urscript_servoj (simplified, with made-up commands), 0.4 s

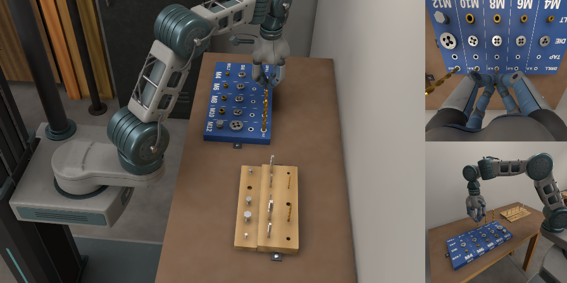R joints -1 -47 27 77 -1 77 3, 521 325 103, 0 0 -100, 70 71 0, 1, tips 0 -10 158, 9 0 157, 0 11 158, -12 0 158. Torso joints 545. Base. Camera 510 -789 980, -9 70 -71, 99 12 -2
servoj([-0.0103, -0.8158, 0.4660, 1.3358, -0.0106, 1.3382, 0.0446])
rq_move(253)
set_thumb([0.000, -0.010, 0.158])
set_index([0.009, 0.000, 0.157])
set_middle([0.000, 0.011, 0.158])
set_ring([-0.012, 0.000, 0.158])
set_torso([0.545])
set_base([0.000, 0.000, 0.0000])

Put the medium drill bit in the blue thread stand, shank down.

servoj([-0.0101, -0.8163, 0.4660, 1.3365, -0.0111, 1.3369, 0.0456])
rq_move(237)
set_thumb([0.000, -0.015, 0.158])
set_index([0.015, 0.000, 0.157])
set_middle([0.000, 0.017, 0.158])
set_ring([-0.018, 0.000, 0.158])
set_base([0.000, 0.000, -0.0001])
